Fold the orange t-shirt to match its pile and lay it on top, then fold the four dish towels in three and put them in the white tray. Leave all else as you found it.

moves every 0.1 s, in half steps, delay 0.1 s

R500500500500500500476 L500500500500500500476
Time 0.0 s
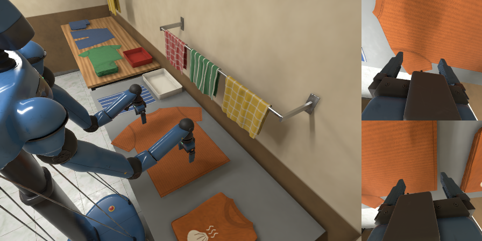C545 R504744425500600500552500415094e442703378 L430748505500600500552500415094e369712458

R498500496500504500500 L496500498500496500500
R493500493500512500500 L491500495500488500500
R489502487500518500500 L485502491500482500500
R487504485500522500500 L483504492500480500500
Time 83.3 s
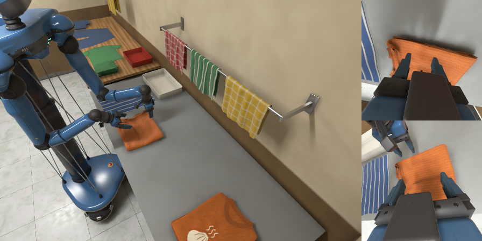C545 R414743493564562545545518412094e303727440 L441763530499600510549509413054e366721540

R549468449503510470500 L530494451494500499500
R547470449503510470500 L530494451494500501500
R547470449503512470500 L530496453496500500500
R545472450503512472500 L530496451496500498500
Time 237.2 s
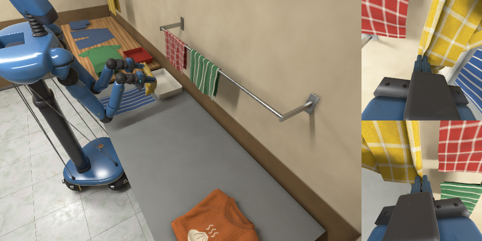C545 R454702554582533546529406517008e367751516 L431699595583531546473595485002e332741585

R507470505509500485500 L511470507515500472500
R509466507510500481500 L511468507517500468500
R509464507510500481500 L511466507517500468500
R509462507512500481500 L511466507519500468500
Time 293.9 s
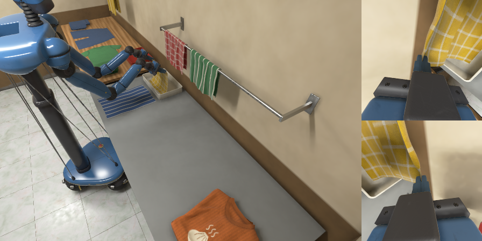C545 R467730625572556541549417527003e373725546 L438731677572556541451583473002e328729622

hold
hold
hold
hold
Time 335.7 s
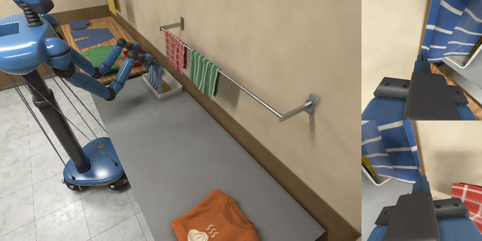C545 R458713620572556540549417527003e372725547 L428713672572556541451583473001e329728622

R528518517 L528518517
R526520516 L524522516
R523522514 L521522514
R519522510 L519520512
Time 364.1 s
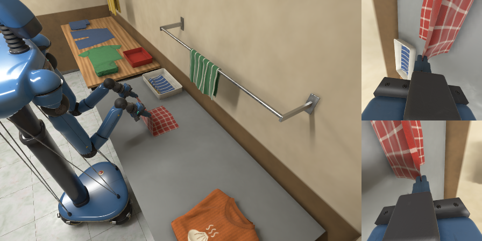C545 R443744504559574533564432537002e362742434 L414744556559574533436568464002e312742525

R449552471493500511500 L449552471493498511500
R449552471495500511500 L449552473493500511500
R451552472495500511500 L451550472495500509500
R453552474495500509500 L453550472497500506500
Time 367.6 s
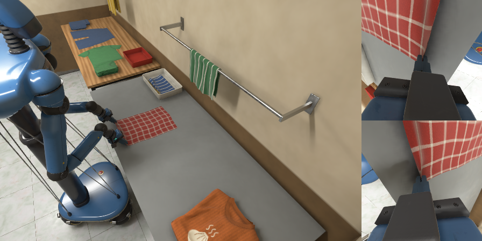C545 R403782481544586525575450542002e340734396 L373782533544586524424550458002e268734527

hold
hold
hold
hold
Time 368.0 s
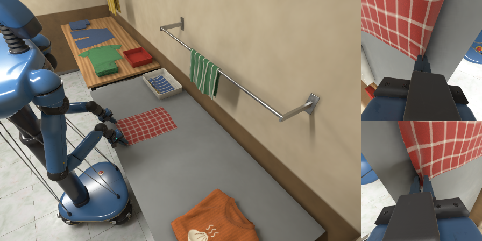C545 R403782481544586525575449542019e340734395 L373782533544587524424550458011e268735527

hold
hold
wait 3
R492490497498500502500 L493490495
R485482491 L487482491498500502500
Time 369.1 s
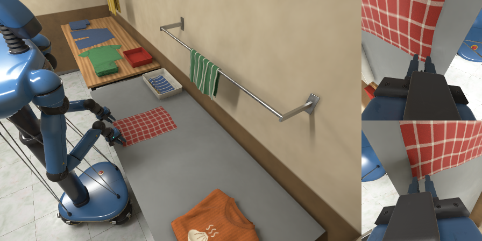C545 R400777479540589522578454543019e341734395 L370777532540589522422546457020e268735528

R502486502496500504500 L502486500496502504500
hold
L500500500
hold
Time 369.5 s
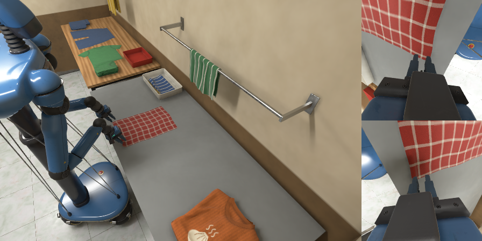C545 R400775480539590521579456544019e341735397 L371775532539590520421544457020e270735526

R502498502500500502530 L502498502500498502530
R515490509497500506500 L517490508497498506500
R530482515493502513500 L532482517493500511500
R540482522493502515500 L542482524493502515500
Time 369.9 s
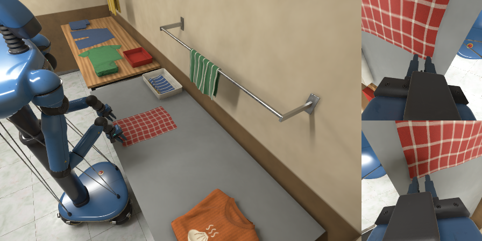C545 R403773481534592519581461544019e342738405 L374773533534592518420539455028e277738524

R544488524491502515500 L547488526493502515500
R544496524491500515500 L547494526493502515500
R542498524493500513500 L545498526493500515500
R542500522493502511500 L547500526493500513500
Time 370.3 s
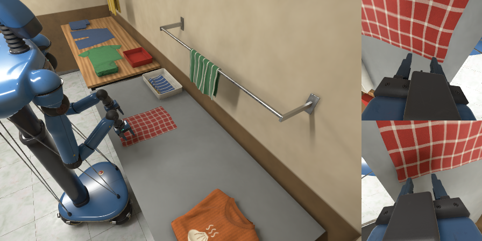C545 R413771487524596513585473546049e351742421 L385771539524596513415527454050e296742522

R544502522493502511500 L547502526493500511500
R544504522495502511500 L544504524495500511500
R544506522495500511500 L542508524495502511500
R540508520495500509500 L540508522495502509500
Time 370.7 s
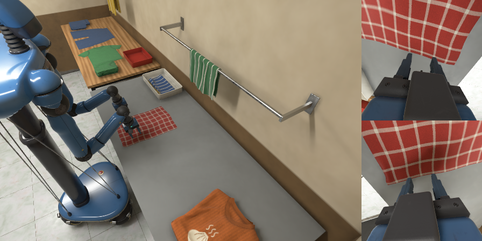C545 R423772491515598508587483546049e361742433 L395772545515598508413517454050e312742525

R534508517497500506500 L534508519497500506500
R519504510498500504500 L519504510
L506500503
hold
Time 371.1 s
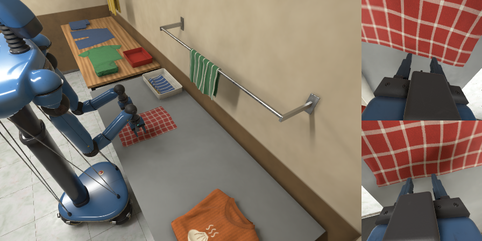C545 R428774494512599506588487546049e366742438 L400774548512599506412514454050e319741527

hold
hold
hold
R496510496498502502500 L496508496498500502500
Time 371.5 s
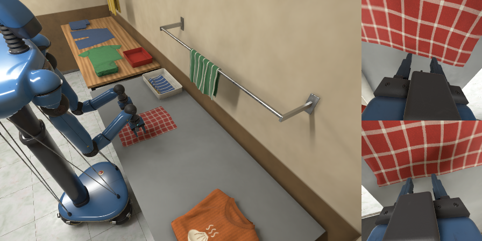C545 R428773494512599506588487546049e366742438 L400774548513599507412514454050e319741527

R489518495496502504500 L491518493497502506500
R485524493497502506500 L491524491497502508500
R485526493497502508500 L493526489497502508500
R489526495495502509500 L493526493495502509500
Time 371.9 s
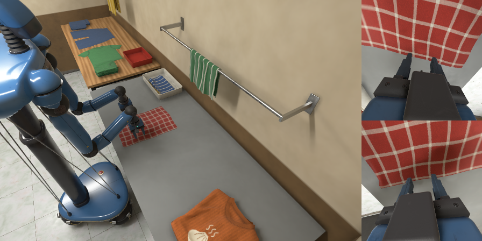C545 R425779492507600504589492545049e365742437 L398779546507600504411508455050e319741526

R494526497495502507500 L496526496495502509500
R496524498497500506500 L498524498497502506500
R498520500499500506500 L498520498497500506500
R500516500498500504500 L498516500
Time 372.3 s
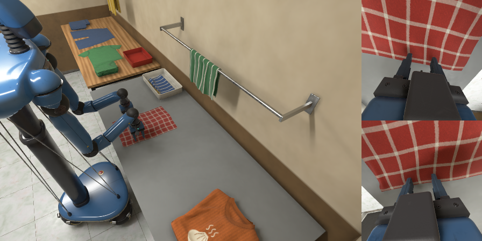C545 R424784492502600501590498544049e366742438 L397784545501600501411501455050e320741527

R500512500498500504500 L500512500498500502500
R500506500 L500508500
hold
hold
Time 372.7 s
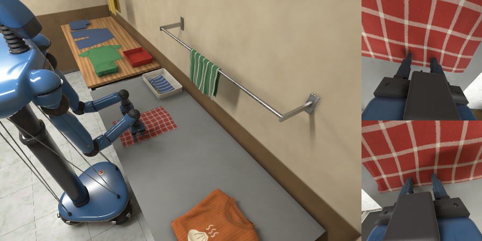C545 R424786492500600500590500544049e367742438 L397786545500600500411500455050e321741527

hold
R500500500
R500502500 L500502500
R500504500 L500506500
L500508500
R500504500
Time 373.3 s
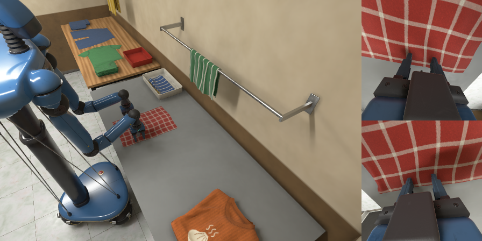C545 R424786492500600500590500544049e367742438 L397786545500600500411500455050e321741527

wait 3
R500504500500500500490 L500508500500500500490
R500504500500500500490 L500506500500500500490
R500504500500500500490 L500506500500500500490
L500506500500500500490
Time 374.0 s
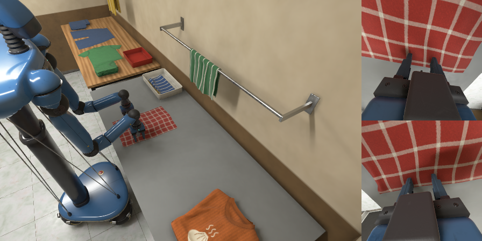C545 R424786492500600500590500544044e367742438 L397786545500600500411500455040e321741527

R500506500500500500490 L500506500500500500490
R500506500500500500490 L500508500500500500490
R500504500500500500490 L500508500498500500490
R500504500500500500490 L500506500498500500490
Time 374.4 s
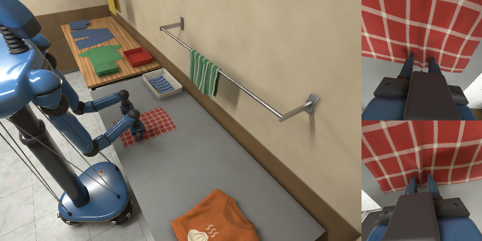C545 R424786492501600500590500544029e367742438 L397786545500600500411500455031e321741527

R500506502500500500490 L500506500500500500490
L500506500500500500490
R500504500500500500490 L500508500500500500490
R500504500500500500490 L500508500500500500491
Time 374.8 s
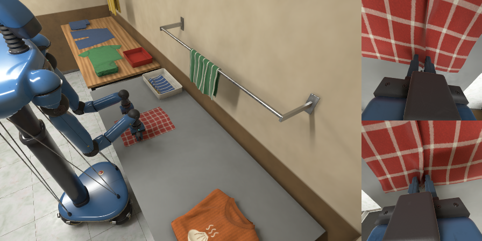C545 R424786492501600500590500544013e367742438 L397786545500600500411500455013e321741527

R502504500500500500495 L498506500500500500494
R502506500500500500495 L498506500498500500494
R502504500500500500495
L498508500500500502500
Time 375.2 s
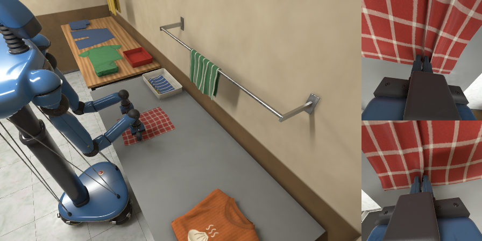C545 R424786492501600500590499544008e367742438 L397786545501600500411501455008e321741527

hold
hold
R500506500
hold
R500504500
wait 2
R500506500
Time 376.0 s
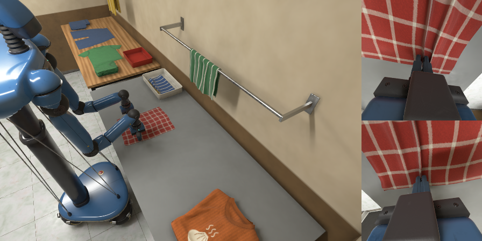C545 R424786492501600500590499545003e367742438 L397786545500600500411501455008e321741527

hold
hold
R500504500
L498510500
hold
R500506500 L498508500
hold
hold
hold
R500504500
hold
hold
R500506500
hold
hold
R500504500
hold
hold
R500506500
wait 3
R500504500
hold
hold
R500506500
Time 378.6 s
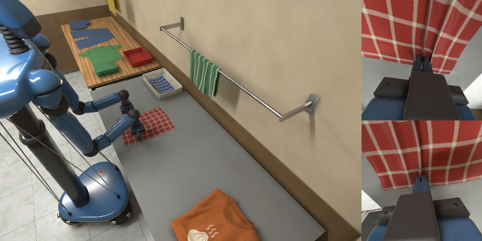C545 R424786492501600500590499545003e367742438 L397786545500600500411500455008e321741527

hold
hold
hold
R500504500
hold
hold
R500506500
hold
hold
hold
R500504500
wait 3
R502496500502500498500 L498500502500500498500
R502484502503500494500 L500488502501500494500
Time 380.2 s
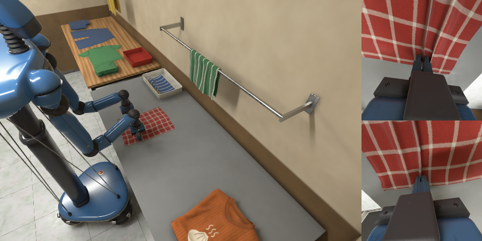C545 R424786492501600500590499545003e366742438 L397786545501600501411501455003e320741527

R504474502505500491500 L502478502505500491500
R504470502505500489500 L502470502505498489500
R506466501505500489500 L502466502505498489500
R506462503507498489500 L504462504507500487500
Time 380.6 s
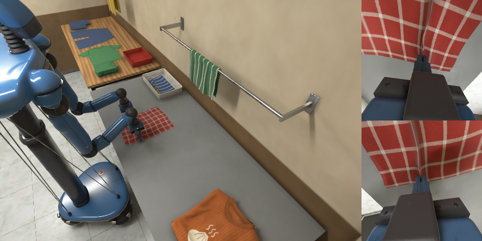C545 R425779493509600504589490544003e365742436 L398780546508600504411509455003e318742526

R509460505507498487500 L509460505507500487500
R511456507507500485500 L511456505507498485500
R517450508508500483500 L513450509509498485500
R519446512508498483500 L517446512508500483500
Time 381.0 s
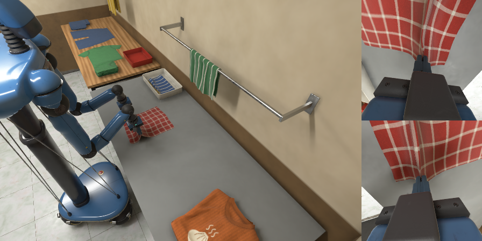C545 R428769494520597510587478544003e364742436 L400770547519598510413522455003e316742526

R526442516508498483500 L523440514508500481500
R532438517510498481500 L528438517510498481500
R534434521510498481500 L530436521510498481500
R536434521510500481500 L532434521510498481500
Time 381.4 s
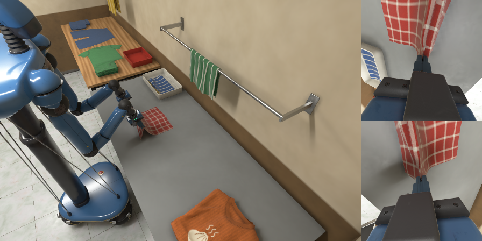C545 R434755498533593518582463543003e367742439 L406756551533593517418537456003e319741526

R536434521510500479500 L532434521512498481500
R534434521510498479500 L532434519512500481500
R534434521510498481500 L532434521510500481500
R536434521512498481500 L532434521510498481500
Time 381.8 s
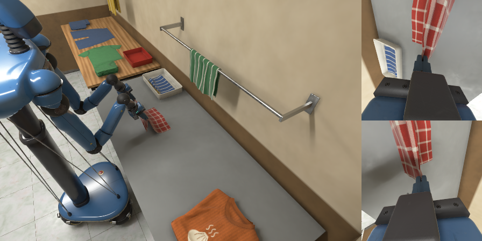C545 R442740503547585525575447540003e371740443 L413741555546585525425553460003e325740528

R536436521512500481500 L532436521510498481500
R534436519510500481500 L530436519510500481500
R530436517510498481500 L528436517510500481500
R526436516510498483500 L524436516510498483500
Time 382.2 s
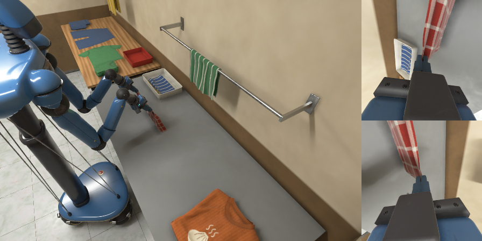C545 R450726507558575532566434536003e376739448 L420726560558575531434566464003e331739529

R521436514508500483500 L521436514510498483500
R519438512508500483500 L519438512508500483500
R517440510509500485500 L517442510509500485500
R517442510509500485500 L515442511509500485500
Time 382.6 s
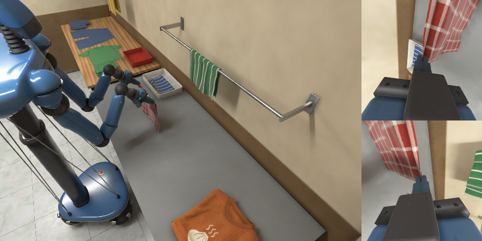C545 R454712510566565537557424531003e380736453 L425713563566565537443576468003e337736530

R515446509509500485500 L513444509509500487500
R511448507507500487500 L511446507507498487500
R509450505507500489500 L509452505507500487500
R509458505505500489500 L506458503507500489500
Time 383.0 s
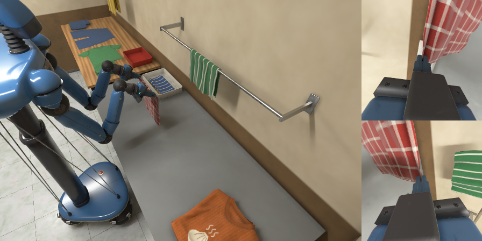C545 R457700512572556541549417527003e384734456 L427701564573556540451583473003e342734531

R504476504503500494500 L504476502
hold
hold
R500500498
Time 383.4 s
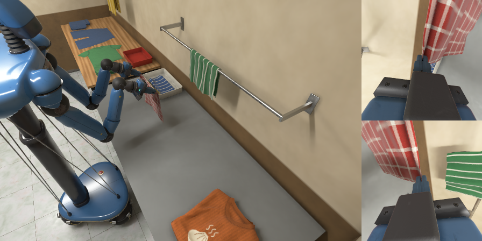C545 R458697512574553542547415526003e385734457 L428698564574554541453584474003e343734531

hold
hold
hold
hold
